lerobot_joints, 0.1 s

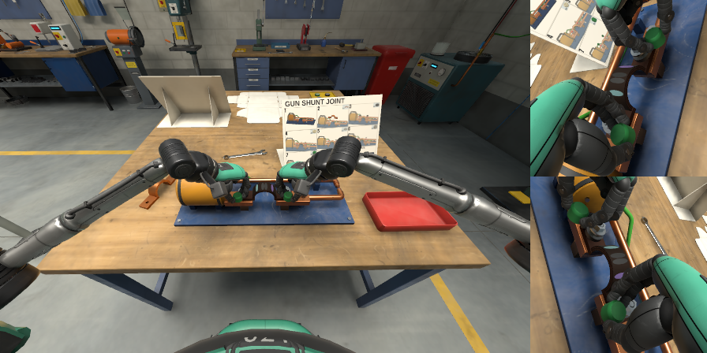R joints 57 50 -65 120 57 -63 20, 437 -68 115, 0 -1 -100, 71 70 0, 19, tips 14 29 124, 24 62 125, 6 63 125, -10 42 56, -22 42 51. L joints 42 48 -47 122 54 -69 13, 432 82 115, 1 -1 -100, -71 70 -1, 19, tips 14 -30 124, 24 -63 125, 6 -65 126, -10 -43 56, -22 -42 51. Torso joints 334. Base. Head 0 42. Camera 104 0 521, 71 0 -70, 0 -100 0
{"right_j1.pos": 57.3, "right_j2.pos": 50.4, "right_j3.pos": -64.5, "right_j4.pos": 119.7, "right_j5.pos": 57.2, "right_j6.pos": -63.2, "right_j7.pos": 20.5, "right_grip.pos": 20, "right_thumb_x.pos": 14.4, "right_thumb_y.pos": 28.7, "right_thumb_z.pos": 123.9, "right_index_x.pos": 23.9, "right_index_y.pos": 62.1, "right_index_z.pos": 125.3, "right_middle_x.pos": 6.2, "right_middle_y.pos": 62.9, "right_middle_z.pos": 125.4, "right_ring_x.pos": -10.0, "right_ring_y.pos": 42.4, "right_ring_z.pos": 56.0, "right_little_x.pos": -21.7, "right_little_y.pos": 41.7, "right_little_z.pos": 50.8, "left_j1.pos": 41.7, "left_j2.pos": 47.6, "left_j3.pos": -47.5, "left_j4.pos": 121.7, "left_j5.pos": 54.2, "left_j6.pos": -69.5, "left_j7.pos": 13.3, "left_grip.pos": 19, "left_thumb_x.pos": 14.2, "left_thumb_y.pos": -30.4, "left_thumb_z.pos": 124.0, "left_index_x.pos": 23.6, "left_index_y.pos": -63.2, "left_index_z.pos": 125.1, "left_middle_x.pos": 5.9, "left_middle_y.pos": -64.8, "left_middle_z.pos": 125.8, "left_ring_x.pos": -10.4, "left_ring_y.pos": -42.5, "left_ring_z.pos": 55.9, "left_little_x.pos": -22.0, "left_little_y.pos": -42.1, "left_little_z.pos": 50.6, "t1.pos": 333.5, "forward.pos": 0.0, "left.pos": 0.0, "turn_left.pos": 0.0, "pan.pos": 0.1, "tilt.pos": 42.0}

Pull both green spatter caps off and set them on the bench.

{"right_j1.pos": 51.6, "right_j2.pos": 53.6, "right_j3.pos": -66.7, "right_j4.pos": 125.6, "right_j5.pos": 50.3, "right_j6.pos": -60.4, "right_j7.pos": 24.8, "right_grip.pos": 4, "right_thumb_x.pos": 16.4, "right_thumb_y.pos": 44.7, "right_thumb_z.pos": 119.0, "right_index_x.pos": 22.1, "right_index_y.pos": 53.2, "right_index_z.pos": 122.6, "right_middle_x.pos": 6.1, "right_middle_y.pos": 54.0, "right_middle_z.pos": 121.5, "right_ring_x.pos": -10.2, "right_ring_y.pos": 43.6, "right_ring_z.pos": 55.5, "right_little_x.pos": -21.4, "right_little_y.pos": 41.7, "right_little_z.pos": 50.7, "left_j1.pos": 34.4, "left_j2.pos": 52.9, "left_j3.pos": -48.3, "left_j4.pos": 127.6, "left_j5.pos": 50.4, "left_j6.pos": -64.9, "left_j7.pos": 15.4, "left_grip.pos": 4, "left_thumb_x.pos": 16.2, "left_thumb_y.pos": -47.4, "left_thumb_z.pos": 119.1, "left_index_x.pos": 22.6, "left_index_y.pos": -55.2, "left_index_z.pos": 123.1, "left_middle_x.pos": 5.9, "left_middle_y.pos": -54.9, "left_middle_z.pos": 121.8, "left_ring_x.pos": -10.4, "left_ring_y.pos": -43.3, "left_ring_z.pos": 55.9, "left_little_x.pos": -21.6, "left_little_y.pos": -42.1, "left_little_z.pos": 50.5, "t1.pos": 333.5, "forward.pos": 0.0, "left.pos": 0.1, "turn_left.pos": 0.0, "pan.pos": 0.1, "tilt.pos": 42.0}
